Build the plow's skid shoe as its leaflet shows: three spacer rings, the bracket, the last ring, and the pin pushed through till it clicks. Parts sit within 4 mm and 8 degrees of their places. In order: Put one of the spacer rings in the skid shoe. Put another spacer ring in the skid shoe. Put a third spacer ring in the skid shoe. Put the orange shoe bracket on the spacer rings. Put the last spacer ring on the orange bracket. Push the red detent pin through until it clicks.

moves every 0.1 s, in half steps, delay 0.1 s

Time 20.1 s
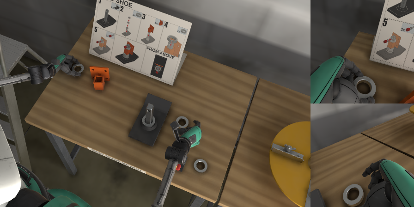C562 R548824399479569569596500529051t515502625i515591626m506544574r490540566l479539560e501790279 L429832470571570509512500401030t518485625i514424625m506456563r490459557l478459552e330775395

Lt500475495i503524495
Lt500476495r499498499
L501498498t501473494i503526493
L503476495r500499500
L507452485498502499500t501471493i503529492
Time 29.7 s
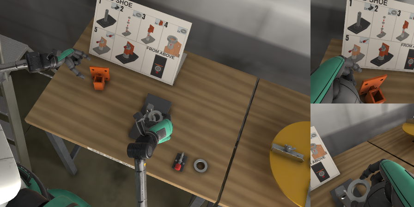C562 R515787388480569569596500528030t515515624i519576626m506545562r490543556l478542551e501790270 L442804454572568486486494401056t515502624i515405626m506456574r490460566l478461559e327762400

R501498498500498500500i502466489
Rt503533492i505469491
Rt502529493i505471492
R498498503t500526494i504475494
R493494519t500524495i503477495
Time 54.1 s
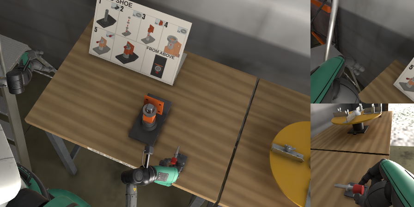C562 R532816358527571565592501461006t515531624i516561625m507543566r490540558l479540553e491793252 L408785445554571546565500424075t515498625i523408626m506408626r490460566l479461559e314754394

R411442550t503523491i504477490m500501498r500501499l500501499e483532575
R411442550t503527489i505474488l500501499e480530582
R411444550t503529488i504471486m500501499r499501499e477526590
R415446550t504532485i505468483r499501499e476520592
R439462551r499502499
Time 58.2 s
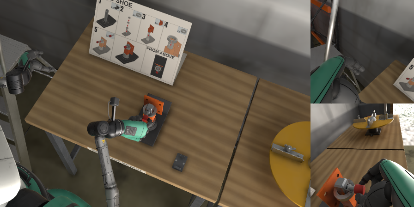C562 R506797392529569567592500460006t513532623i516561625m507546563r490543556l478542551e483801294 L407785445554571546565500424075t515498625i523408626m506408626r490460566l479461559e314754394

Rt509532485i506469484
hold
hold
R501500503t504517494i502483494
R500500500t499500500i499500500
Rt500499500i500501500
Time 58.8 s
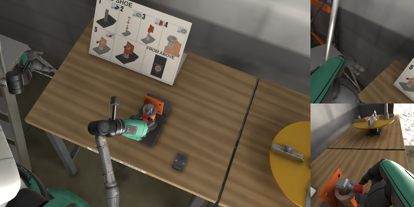C562 R506797392529568567592500460006t513532623i516561625m507546563r490543556l478542551e483801294 L407785445554571546565500424075t515498625i523408626m506408626r490460566l479461559e314754394

Rt500499500i500501500
Rt500499500i500501500
R499498497t500498500i500502500
R495492482t501491500i500509500m500498503r500498503l500498503
R492484464t502491500m500499504r500497504l500499503
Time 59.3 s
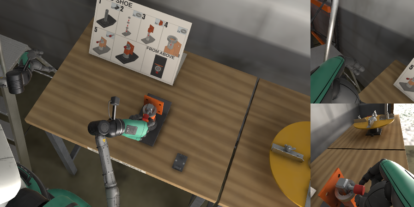C562 R506797392529568567592500460011t513528624i515564625m507545563r490543556l478542551e483801294 L407785445554571546565499424075t515498625i523408626m506408626r490460566l479461559e314754394

R498470444t502494501m500498507r500498506l501498506
R508458429m500499507l501500503e523498458
R523452424m500500506l500500503e529492452
R532452428m500501504r500500502l500500502e528490454
R531458441r500500502e522490462
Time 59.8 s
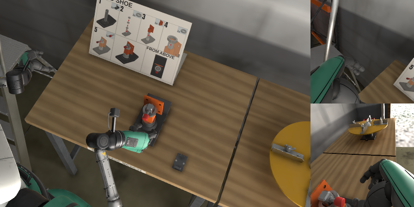C562 R508788376529568567592500460022t515521625i515572625m507543573r490540563l478540557e486801285 L407785445554571546565499424075t515498625i523408626m506408626r490460566l479461559e314754394

R524470456r500500502e516492472
R514482475r500500502l501500501
hold
hold
Rl500499501
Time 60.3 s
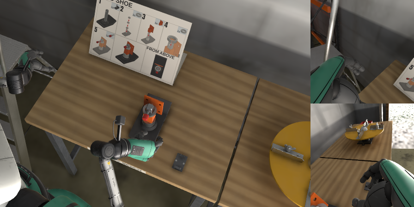C562 R512782368529568567592500460022t515521625i515572625m507544574r490540566l479540559e490799278 L407785445554571546565500424075t515498625i523408626m506408626r490460566l479461559e314754394

hold
hold
hold
hold
hold
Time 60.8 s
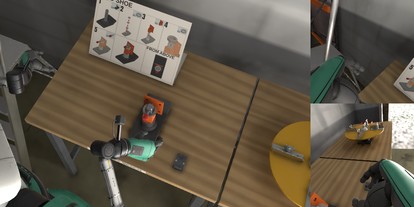C562 R512782368529568567592500460022t515521625i515572625m507544574r490540566l478539560e490799278 L408785445554571546565500424075t515498625i523408626m506408626r490460566l479461559e314754394

hold
hold
hold
hold
hold
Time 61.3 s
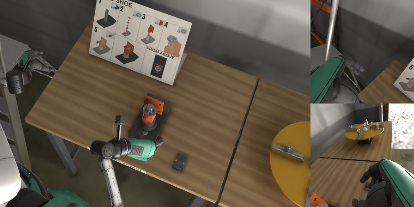C562 R512782368529568567592500460022t515521625i515572625m507544574r490540566l478539560e490799278 L408785445554571546565499424075t515498625i523408626m506408626r490460566l479461559e314754394

done
